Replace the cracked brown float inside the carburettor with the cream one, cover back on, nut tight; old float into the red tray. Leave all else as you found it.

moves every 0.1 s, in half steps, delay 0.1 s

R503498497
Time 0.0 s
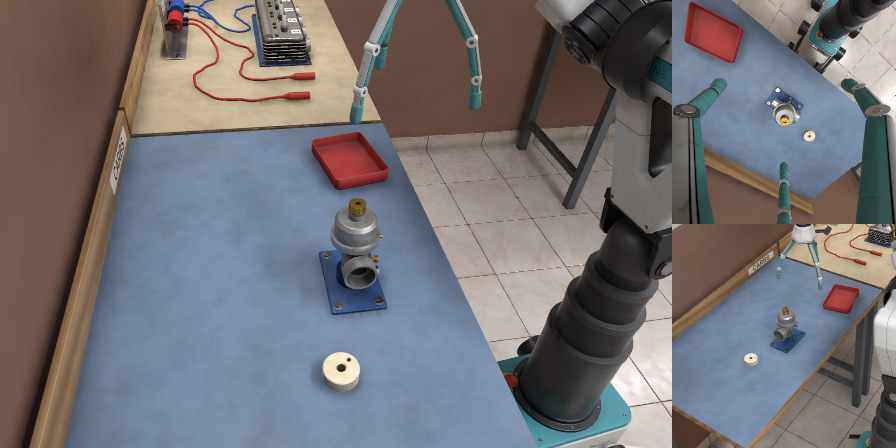C541 R526585421500600500528500404175t500404700i583548700m417548700e542523507

R495500491t500506500i495497500m505497500
R483504478t500512500i490494500m510494500
R468514461t500512500i490494500m510494500
R454530447t500511500i491495500m509495500
R448552440t500511500i490495500m510495500
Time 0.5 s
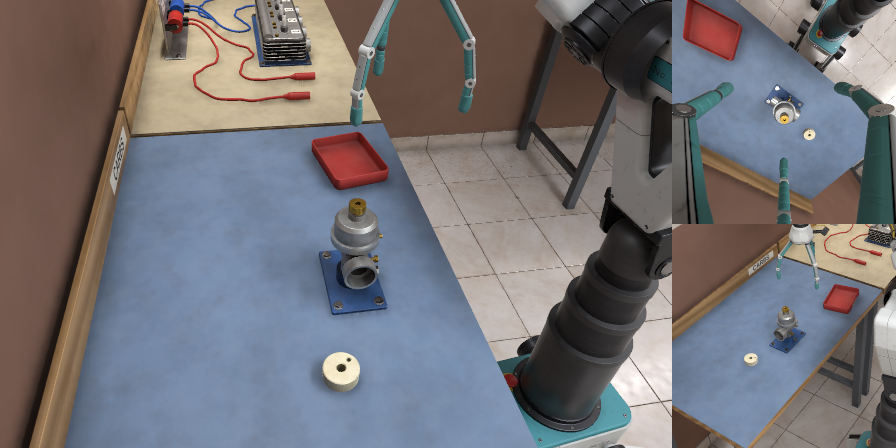C541 R523586418500600500528500404154t500417700i572542700m428542700e539523503

R447574438t500511500i491495500m509495500
R456590448t500511500i491495500m509495500
R468600459t500511500i491494500m509494500
R480596474t500511500i491494500m509494500
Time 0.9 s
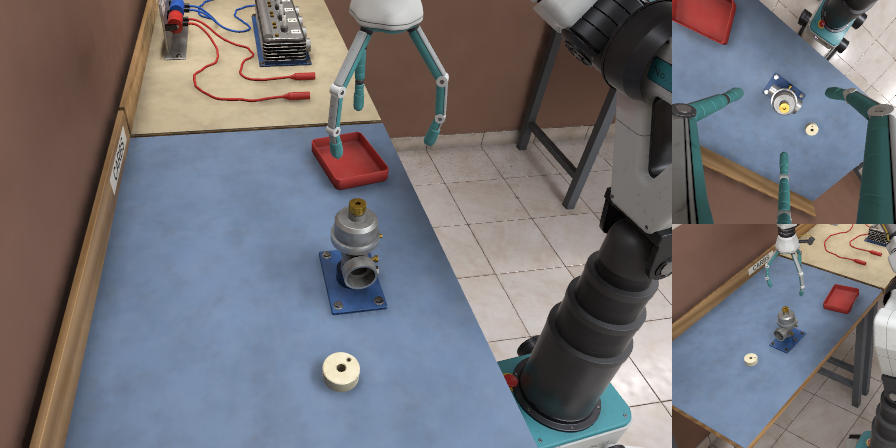C541 R515598409501600500528500404126t500432700i560535700m440535700e533528495

R490586486t500511500i490494500m510494500e479532491
R498562494t500511500i490495500m510495500
R501536498t500511500i490495500m510495500
Rt500512500i490494500m510494500
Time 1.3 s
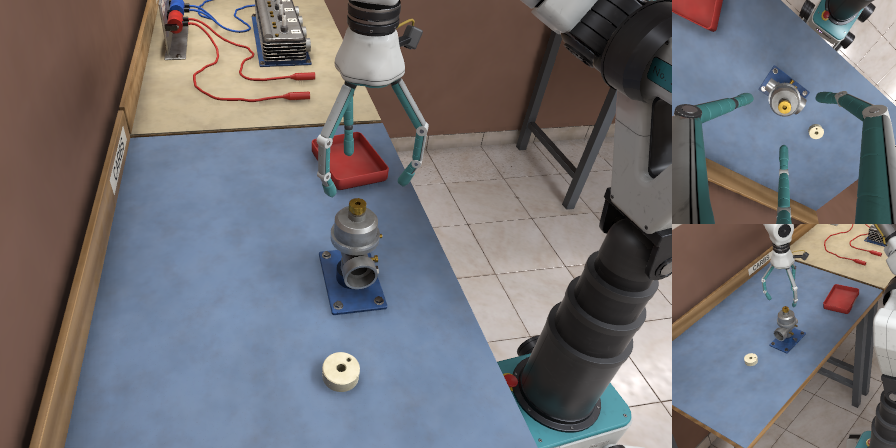C541 R512610407500600500528500404096t500447700i548528700m452528700e530531493

Rt500512500i490494500m510494500
Rt500505500i490494500m510494500
Rt500505500i496497500m504497500
Rt500502500
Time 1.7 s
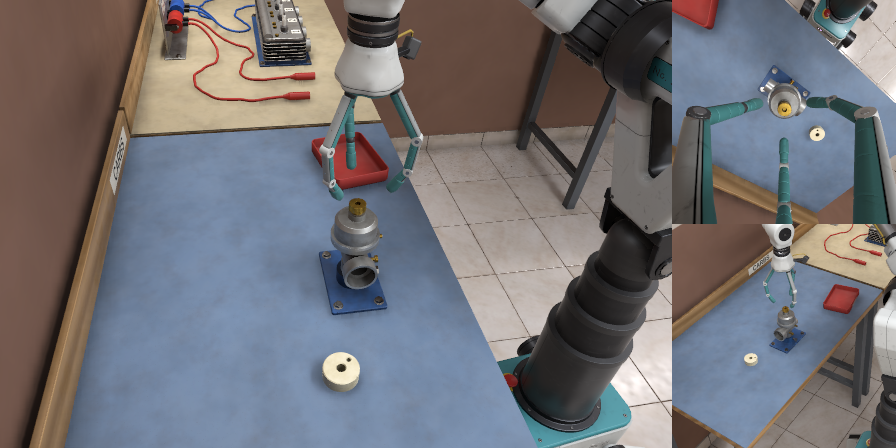C541 R512612407500600500528500404069t500459700i535520700m465520700e530532493

Rt500511498i490495498m510494498
R503496497t500501500i498499500m502499500
R503494497
R505494496
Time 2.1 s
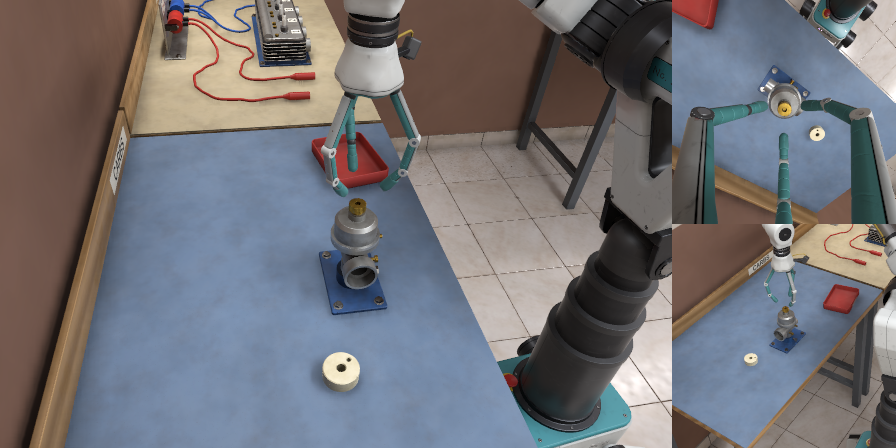C541 R512612407500600500528500404055t500466699i529517699m471516699e530532493

hold
hold
hold
R501500498500502500500t500501500i499500500m501500500
R501514498500510500500t500507500i494497500m506497500
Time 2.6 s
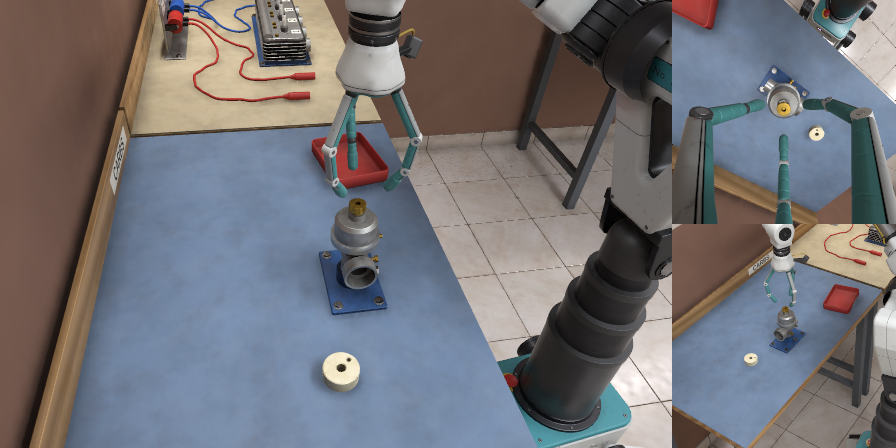C541 R513611406500600500528500404063t500462700i533519700m467519700e530531493

R499532496500520500500t500512500i489494500m511494500
R499548496500532500500t500506498i492495498m508496498
R499552496501538502500t500521494i473485491m527485491
R501548498501540502500t500503500i498499500m502499500
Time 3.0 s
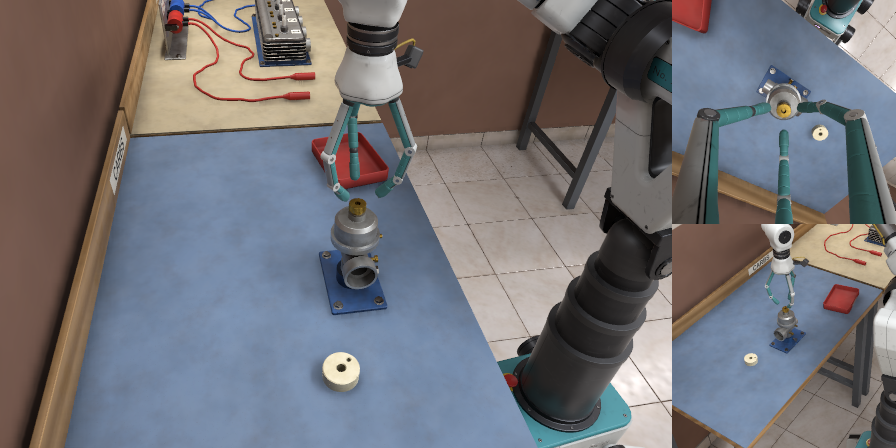C541 R512615406500600500520500402042t500472699i524514699m476514699e529533493

R504540499500536500500t500513497i485491496m515491496
R503526497500526500500t500492503i511506504m489506504
Ri509505503m491505503
Rt500492503i511507504m489506504
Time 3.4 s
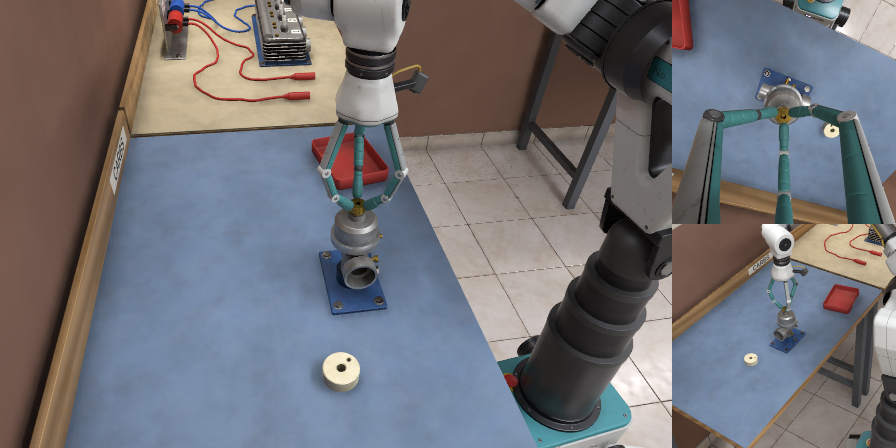C541 R512621406500600500501500400020t500482697i513507696m487508696e528534492

Rt500498501i504503501m496502501
Ri500501500m500500499
R504496499i499499500m501499500
Rt500504500i497498500m503499500
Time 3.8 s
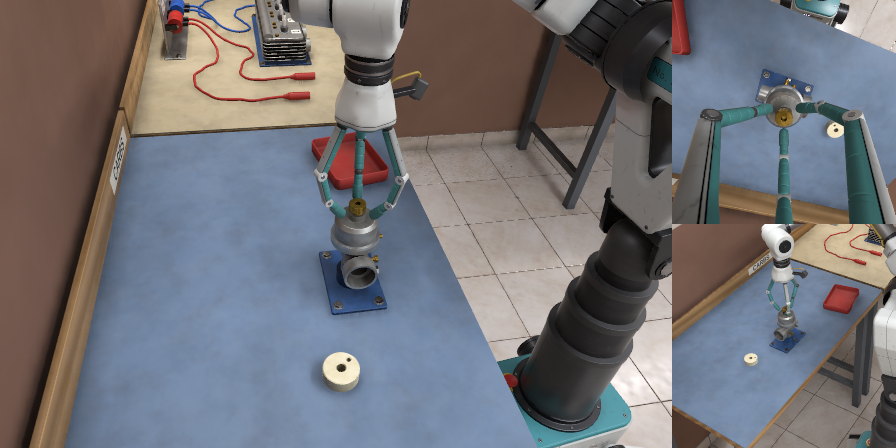C541 R512623406500600500498500400039t500475700i523513700m478513699e528534492

Rt500506500i495497500m504498500
Rt500506500i495497500m505497500
Rt500506500i495497500m504497500
Rt500506500i495497500m504497500
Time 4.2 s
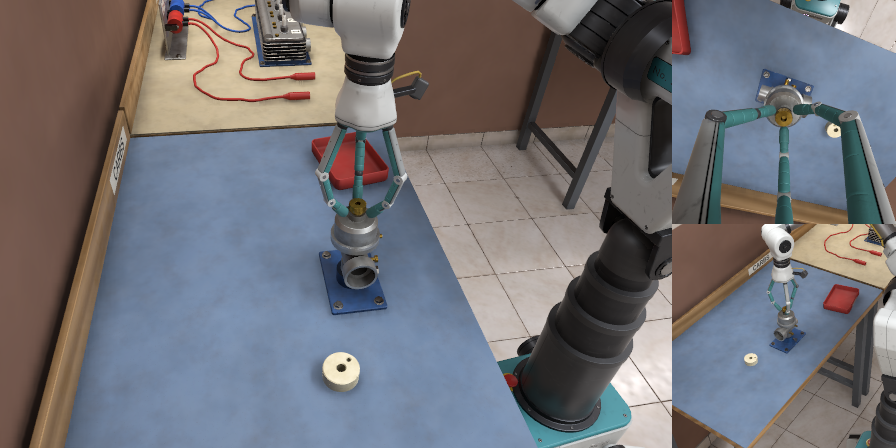C541 R512623406500600500498500400027t500481700i517510700m482510700e528534492

Rt500501500i495497500m505498500
Rt500500499i499500499m501500500
Rt500508497i492495497m507496497
Rt500515495i485491494m514492494
Rt500518494i480488492m519489492
R503498497500496500500
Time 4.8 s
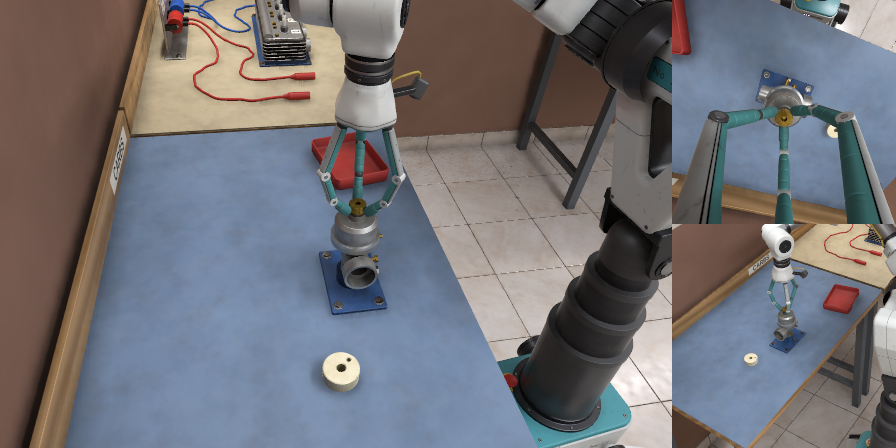C541 R512623406500600500498500400021t500484699i515508700m485508699e528534492

R503496497500482500500i480489492
R503496497500462500500t500512497i486492495m513493496
R501496498500436500500t500513496i485491494m515492495
R501498498500412500500t500515495i483489493m517491493e494518508
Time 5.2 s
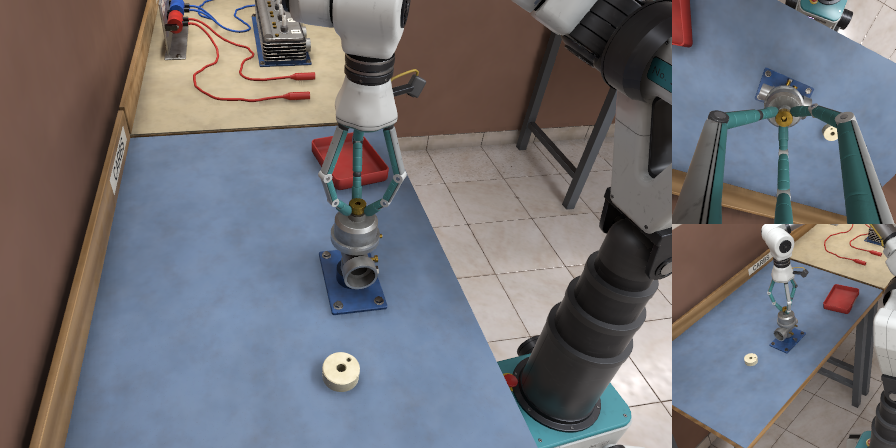C541 R512623406500600500514500401021t500484699i514509699m485508699e528535492

R501498498500388500500t500517494i481488492m519490492
R501496498500372500500
R503496497500360500500t500516495
R503496497500356500500e490530507
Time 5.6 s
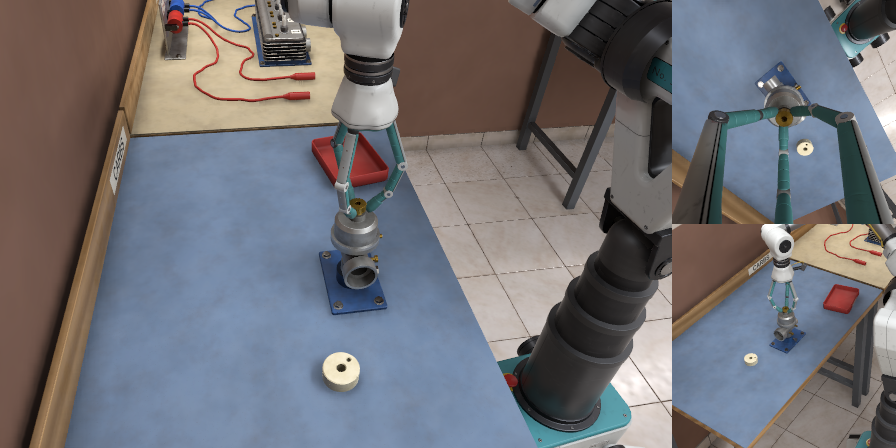C541 R512623406500600500569500428020t500484699i514509699m485508699e526539493

R503496497501354502500
R503496497501354502500
R503496497500354500500e493526510
R503496497500352500500
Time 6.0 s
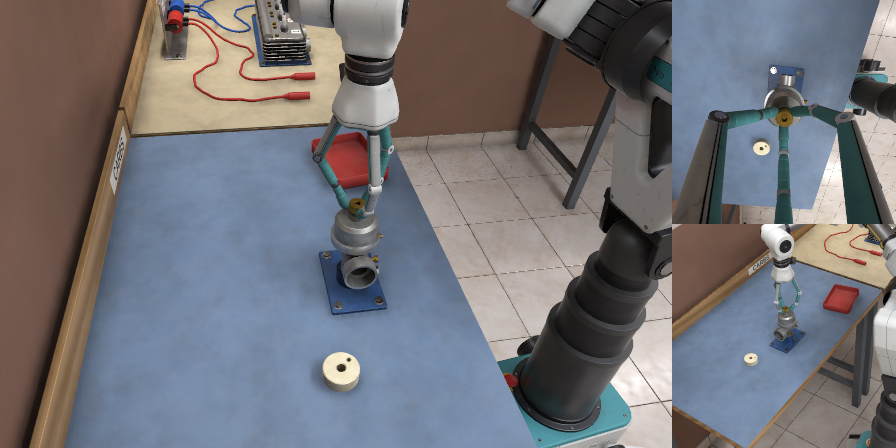C541 R512623406500600500600500497020t500484699i514509699m485508699e525543493

R503496497500352500500
R503496497500352500500e493524506
R503496497500354500500i481487492m519490493
R504496499500354500500
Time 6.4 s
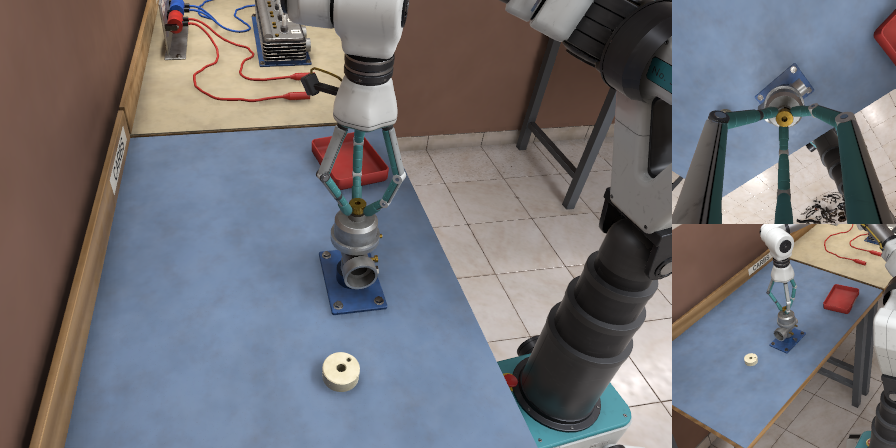C541 R512623406500600500573500568020t500484699i514509699m485508699e524546493

R504496499500354500500
R504496499500354500500e495522505
R504496499500352500500
R504496499500352500500
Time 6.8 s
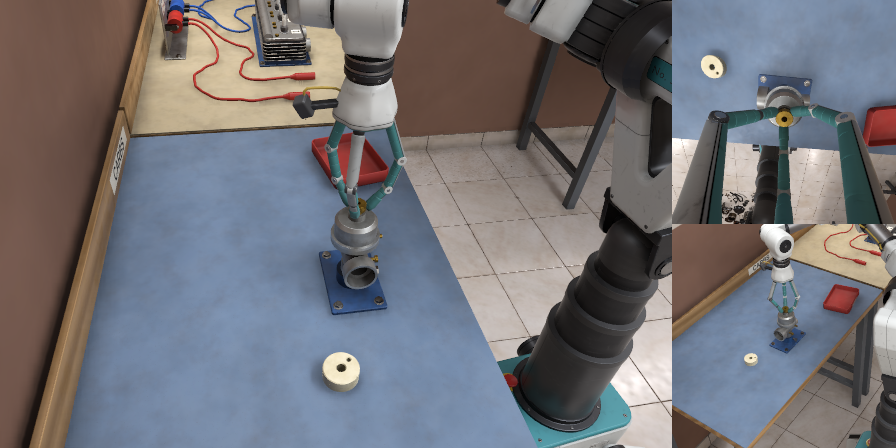C541 R512623406500600500505500600020t500484699i514509699m485508699e523550493

R504496499500352500500t500513496i484488493m517492494e496520507
R504496499500354500500t500510497i487490494m514494495
R504496499500354500500
R504496499500354500500t500511497e497516503
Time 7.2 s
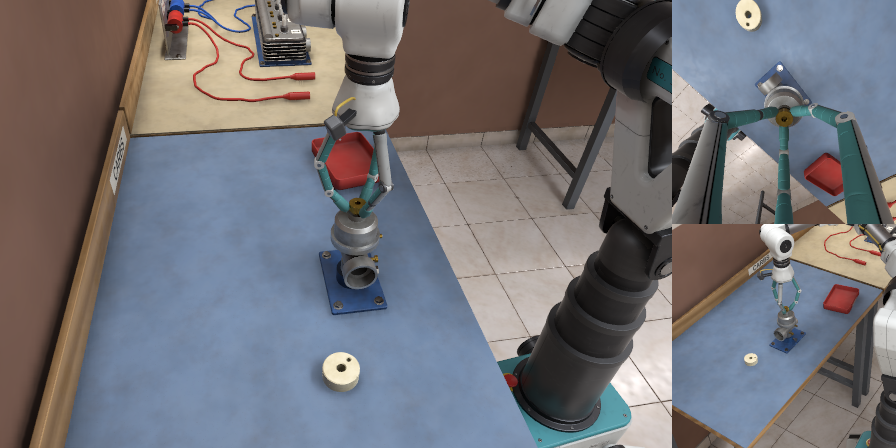C541 R512623406500600500434500575021t500484699i515509699m485509699e522553494

R504496499500354500500m514493495
R504496499500352500500
R502496499500352500500
R502496499500352500500e497520503
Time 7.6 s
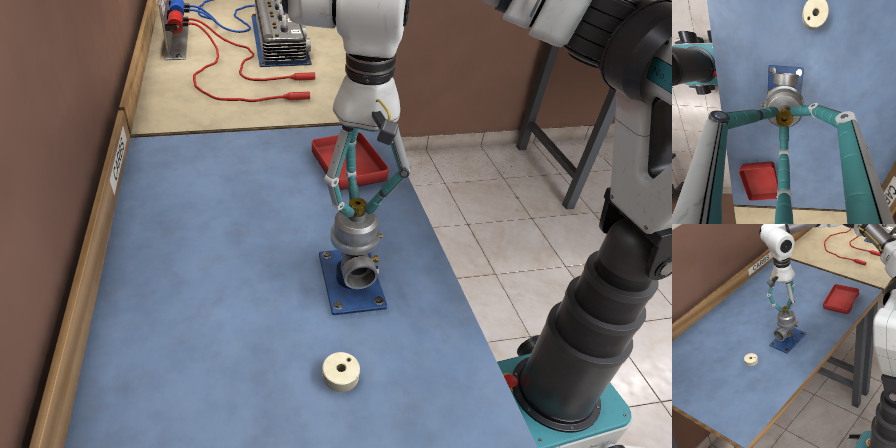C541 R512623406500600500401500516021t500484699i515509699m485509699e521554494

R502496499500354500500
R502496499500356500500
R503496497500368500500e499510504
R503498497500388500500
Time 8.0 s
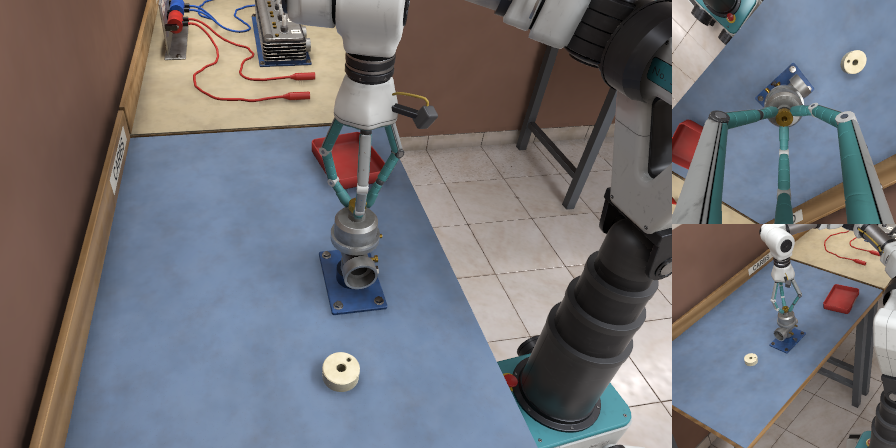C541 R512623406500600500423500436021t500484699i515508699m485509699e521558494

R503496497500424500500
R503498497500456500500
hold
hold
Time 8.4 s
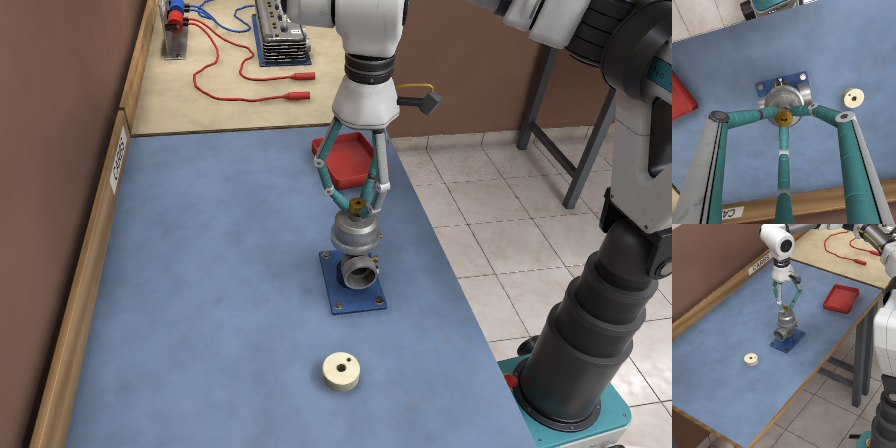C541 R512623406500600500448500415021t500484699i515508699m485508699e521558494

hold
hold
R504496499500502500500t500509497i489493496m512494496
R504496499501508502500t500503499i496497499m504498499
R504496499501532502500t500499500i501500500m499500500
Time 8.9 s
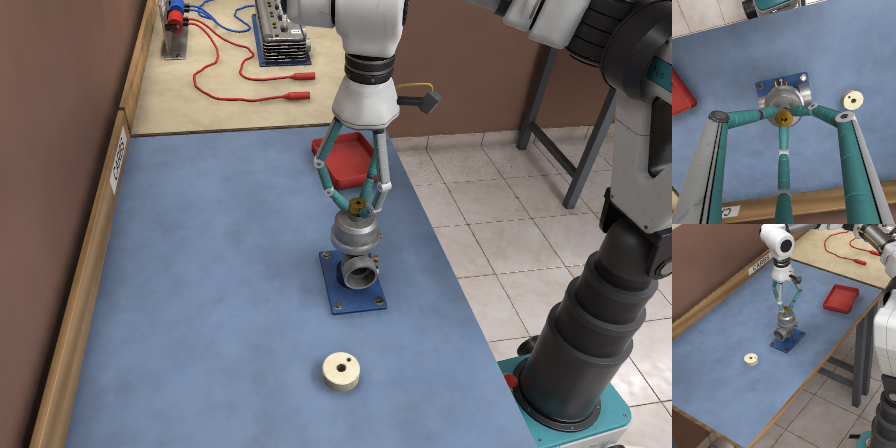C541 R512623406500600500448500414021t500484699i515508699m485508699e521558494

R503498497500560500500t500499500i501501500m499501500
R501498498500594500500t500498500i501501500m499501500
R501498498500620500500t500498500i502501500m498501500e504490505
R502498499500638500500t500497500i502501500m498501500
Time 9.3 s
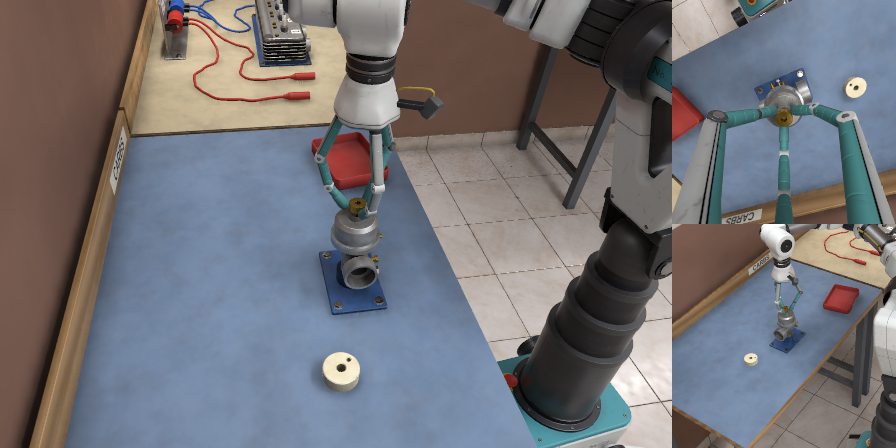C541 R512623406500600500429500430025t500482700i516509700m483510700e521558493

R504498499500646500500m499500500
R504498499500648500500
R502498499500648500500
R501498498500648500500e506480507
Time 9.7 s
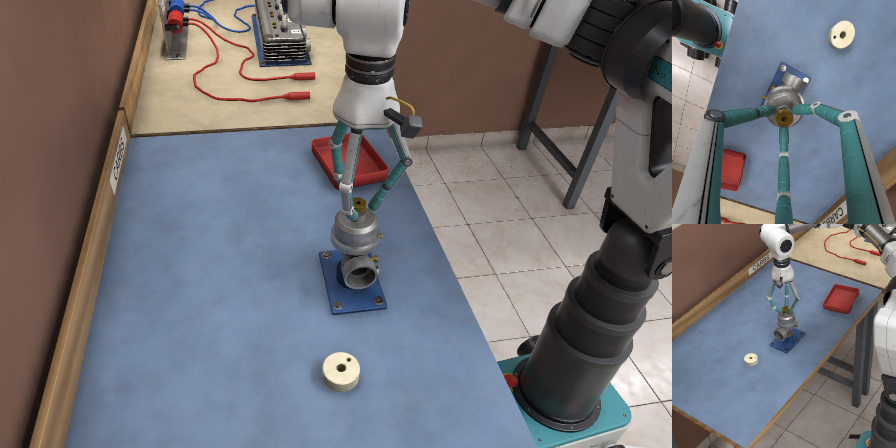C541 R512623406500600500400500506030t500479700i518510700m482510700e521555494

R501498498500650500500
R503498497501650502500
R504496499501650502500
R502498499501648502500
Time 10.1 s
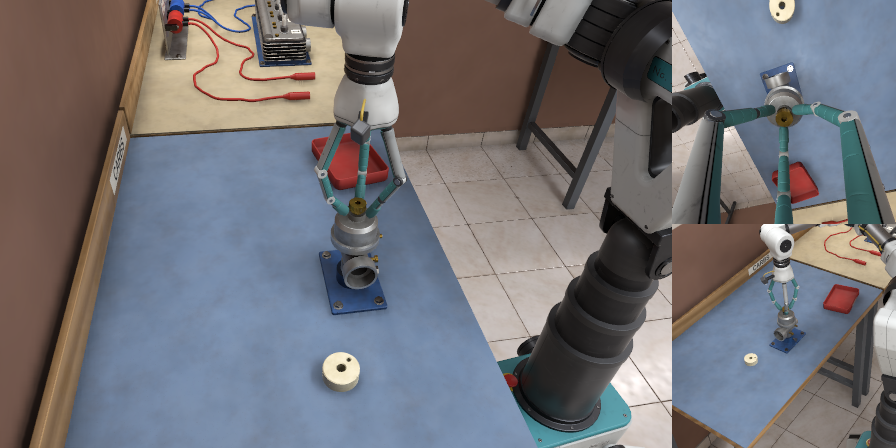C541 R512623406500600500434500575030t500479700i518510700m482510700e522552494

R502498499500648500500e506484507
R501498498500648500500
R501496498500650500500
R503498497500650500500e507478504
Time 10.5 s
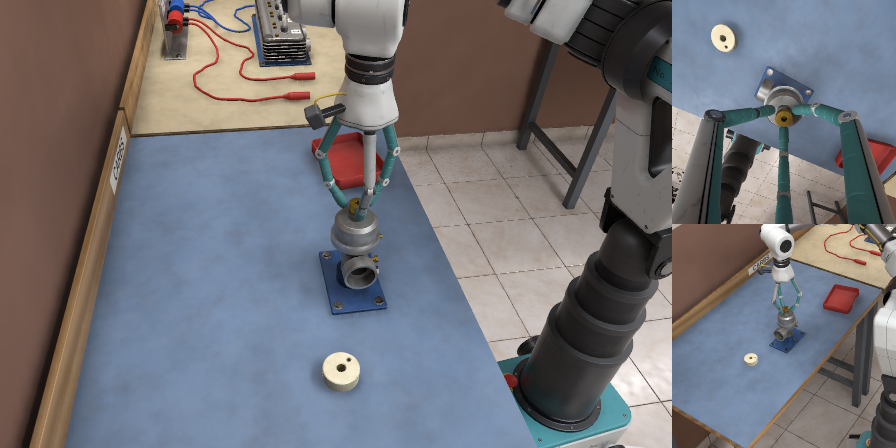C541 R512623406500600500506500600030t500479700i518510700m482510700e523549493

R502498499500650500500
R502498499500650500500
R502498499500648500500
R502498499501648502500e509476502
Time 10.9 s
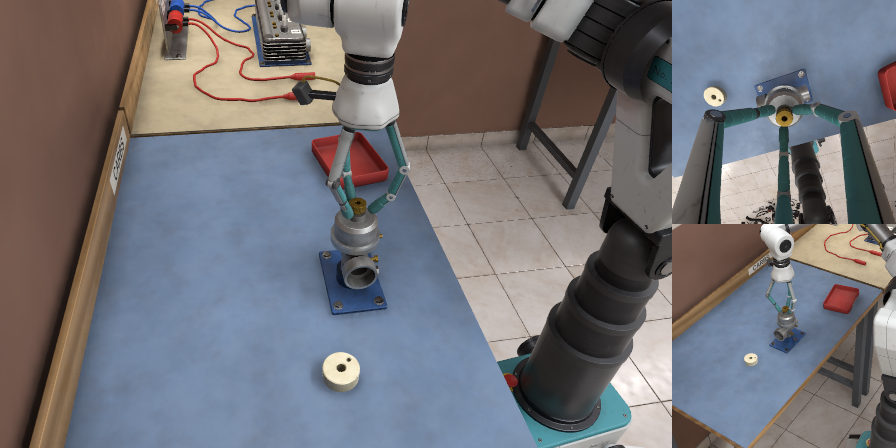C541 R512623406500600500575500566030t500479700i518510700m482510700e524546494

R502498499501648502500
R504496499500650500500
R504496499500650500500
R502498499500650500500e511474501
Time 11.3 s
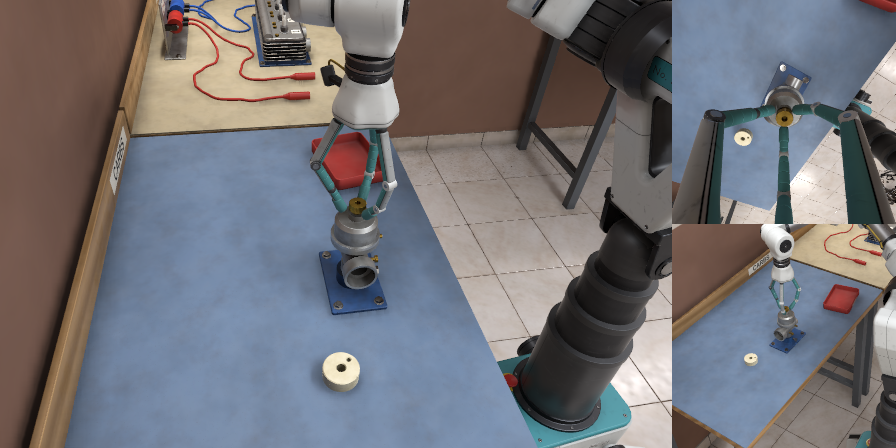C541 R512623406500600500600500493030t500479700i518510700m482510700e525542493

R502498499500648500500
R504498499500648500500
R504498499500646500500
R504498499500634500500
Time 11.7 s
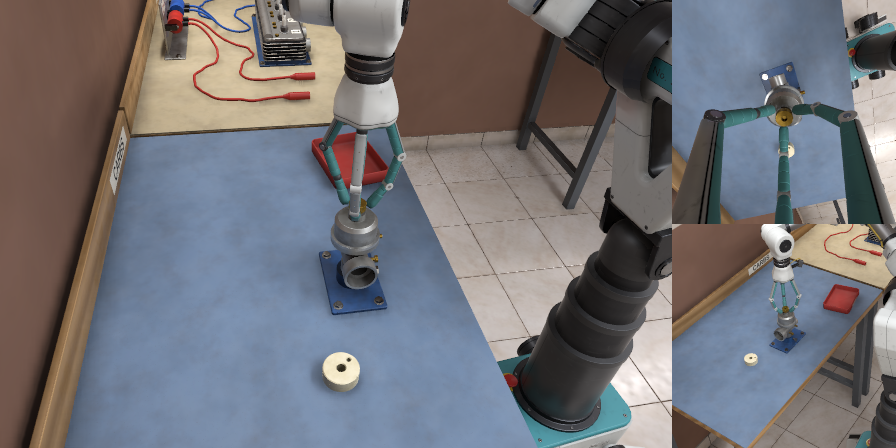C541 R512623406500600500573500431030t500479700i518510700m482510700e526539493

R502498499500614500500
R501496498500578500500
hold
hold
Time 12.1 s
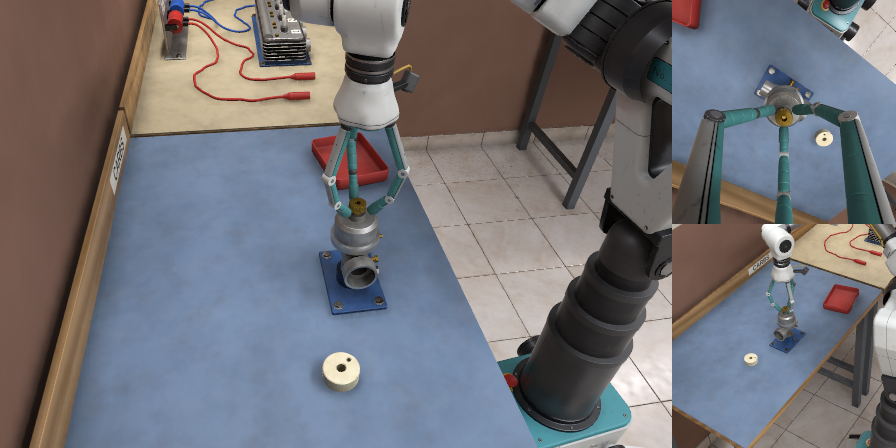C541 R512623406500600500514500401030t500479700i518510700m482510700e528535492

hold
hold
hold
Rt500503500i497499500m503499500
R504498499500498500500t500505500i495498500m505497500
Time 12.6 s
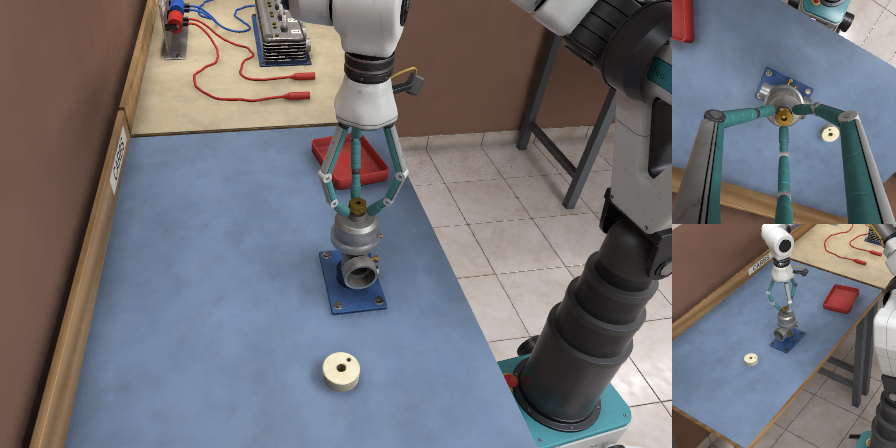C541 R512623406500600500509500400029t500479700i518510700m482510700e528535492

R504498499500496500500t500505500i495497500
R504498499500490500500t500501500i499499500m505497500
R502498499501468502500t500504498i495497498m506497498e499504504
R502500499501442502500t500509497i490494496m511494496
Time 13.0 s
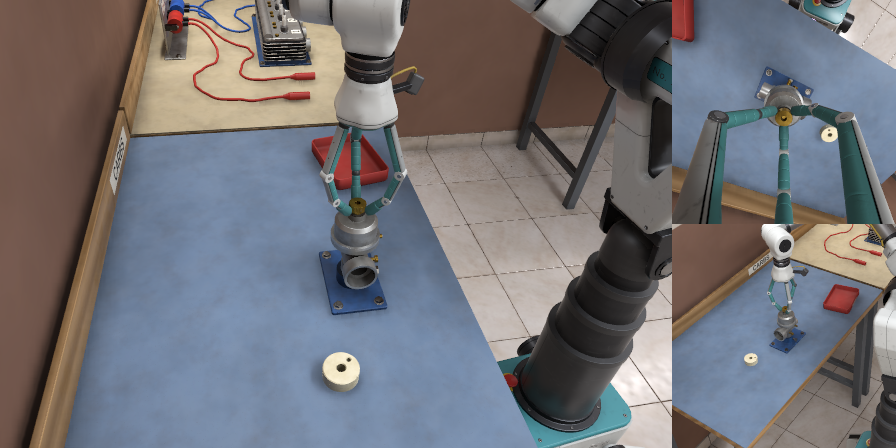C541 R512623406500600500512500401023t500482700i516509700m485508700e528536492

R502498499500408500500i490493496
R502498499500382500500
R502498499500364500500m511496496e490530509
R502498499500356500500t500507498i491492496
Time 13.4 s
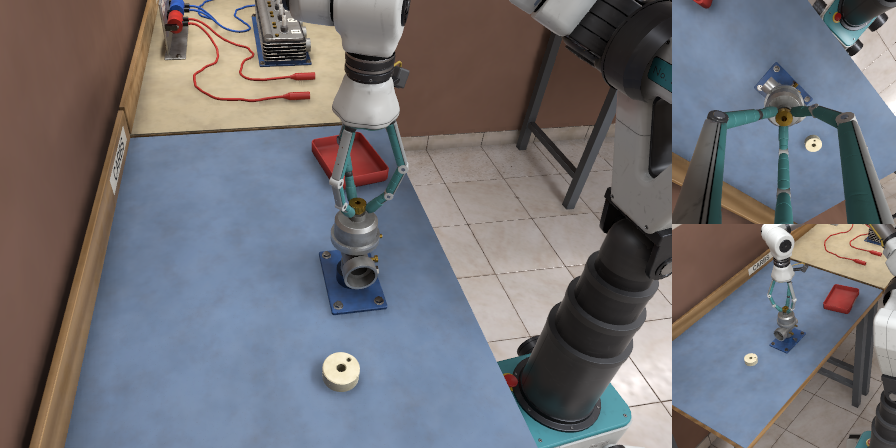C541 R512623406500600500556500417021t500483699i514510700m485508700e526539493

R501498498501352502500
R501498498501350502500e490528503
R501498498501350502500
R501498498500350500500
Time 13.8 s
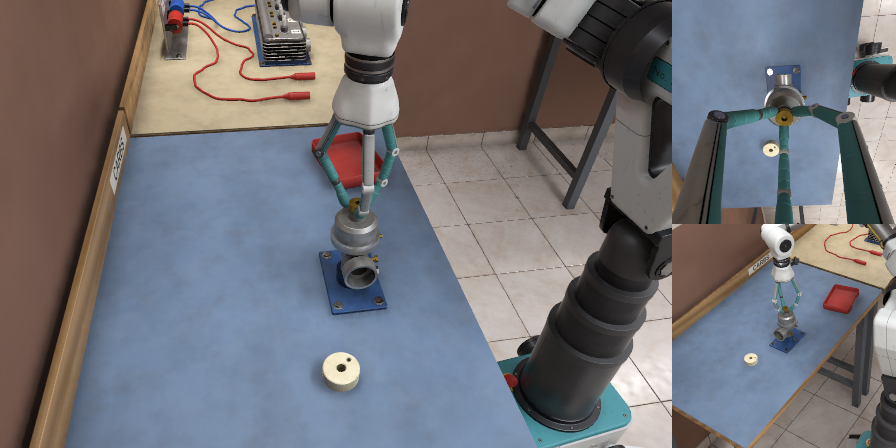C541 R512623406500600500598500481021t500483699i515509699m486509700e525543493

R502498499500352500500e492526502
R502498499500352500500t500507498i489491496m511494496
R503498497501352502500t500508498m512494496
R501498498501350502500t500509497i487490495m514493495
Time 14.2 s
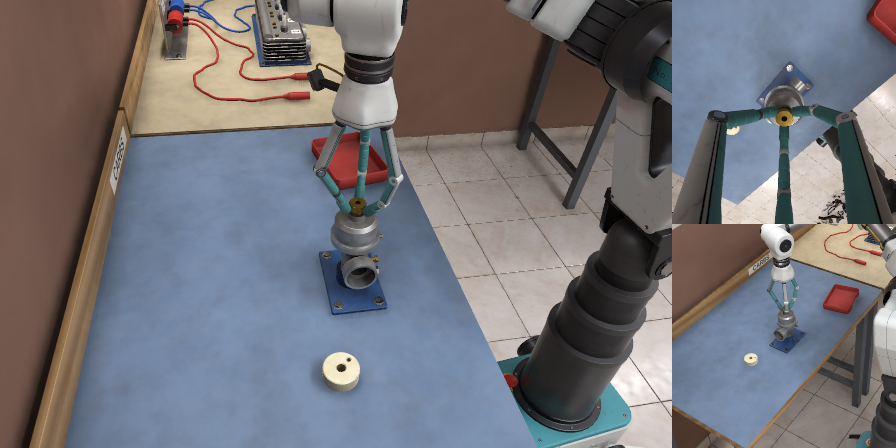C541 R512623406500600500583500556021t500483699i515509699m486508700e524546494

R501498498501350502500e494522502
R501498498500350500500t500510497i487489495m515493494
R501496498500350500500
R501498498500350500500e495520505
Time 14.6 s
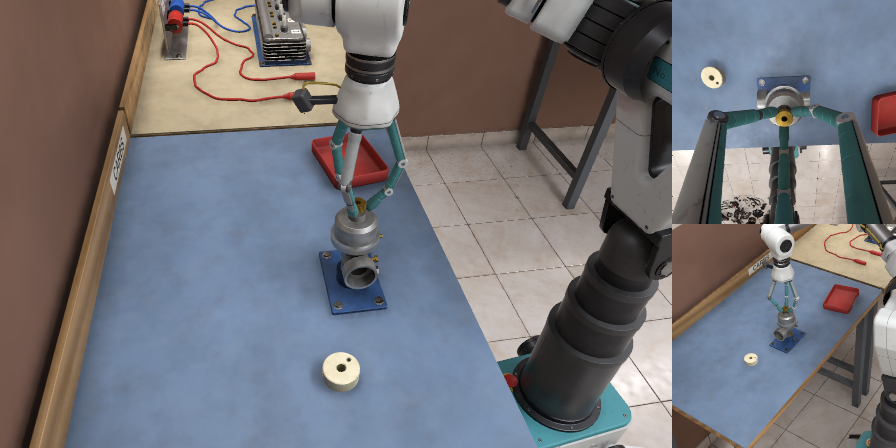C541 R512623406500600500518500598021t500484699i514509699m486509699e523550494

R503496497500352500500
R504496499500352500500
R503498497500352500500
R503498497500350500500e497516503
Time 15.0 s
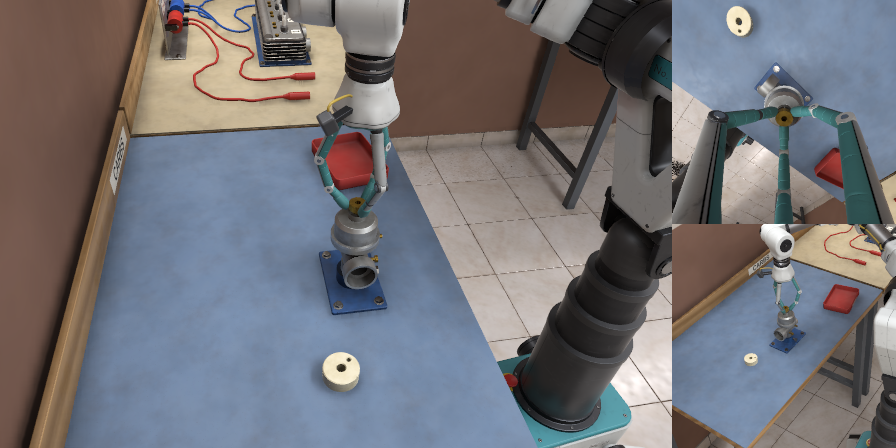C541 R512622406500600500444500583021t500484699i514509699m486509699e522553494

R503496497501350502500
R503496497501350502500
R503496497500350500500
R504496499500350500500
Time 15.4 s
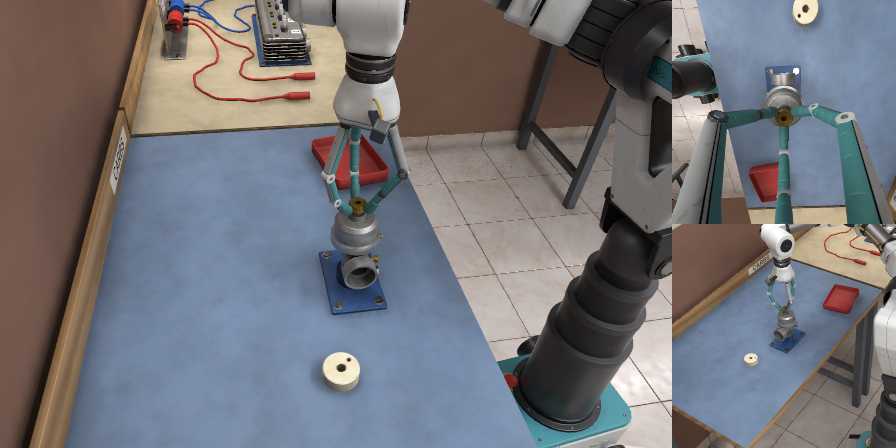C541 R512622406500600500402500518021t500484699i514509699m486508699e521555494

R504498499500350500500e497520505
R503496497500354500500
R503498497502366499500
R503498497502386499500
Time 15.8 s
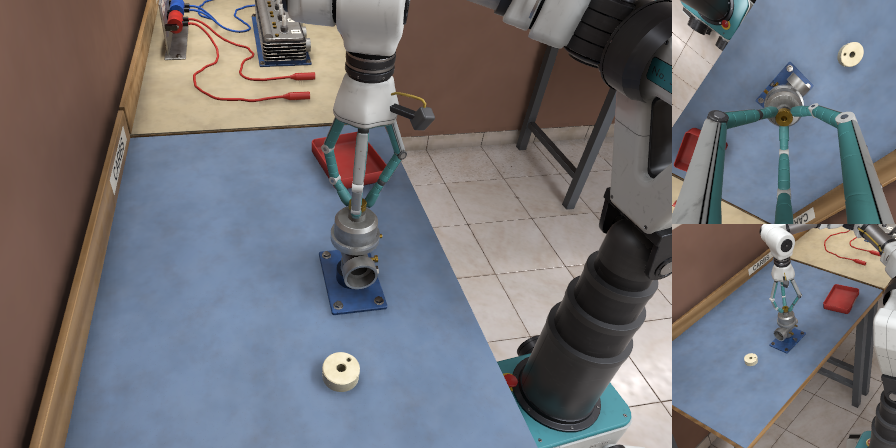C541 R512622406500600500418500443021t500484699i514509699m486508699e521558494

R503498497500422500500
hold
hold
hold
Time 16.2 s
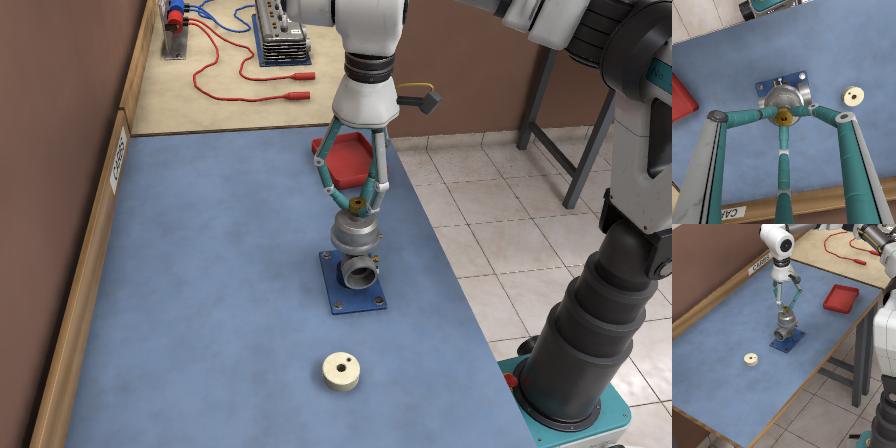C541 R512622406500600500447500415021t500483699i514509699m486508699e520559493

hold
hold
Rt500507498i490492496m512496496
R504496499501506502500t500502499i497497499m504499499
R504496499501530502500t500499500i501500500m499500500e503492503
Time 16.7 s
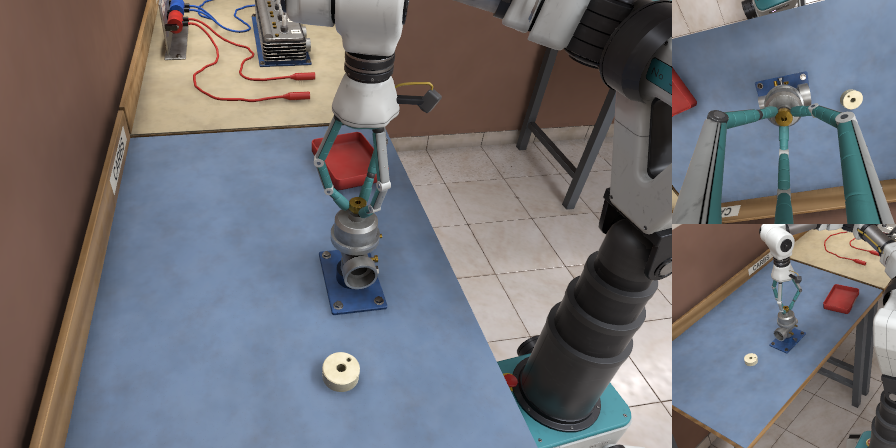C541 R512622406500600500448500414021t500483699i514509699m485508699e520559493

R504498499500562500500t500499500i501501500m499501500
R504498499500596500500t500499500i501501500m499501500
R504498499500622500500t500498500i502501500m498501500e504490507
R502498499500636500500i502501500
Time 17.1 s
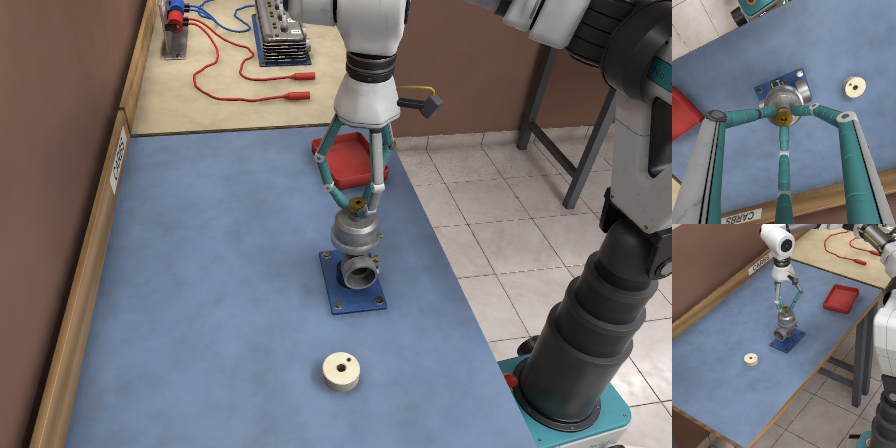C541 R512622406500600500424500436026t500481699i516510700m483510700e521558494

R503498497500644500500i502501500e505480505
R503498497500648500500t500499500m499500500
R501498498500648500500
R501498498500648500500
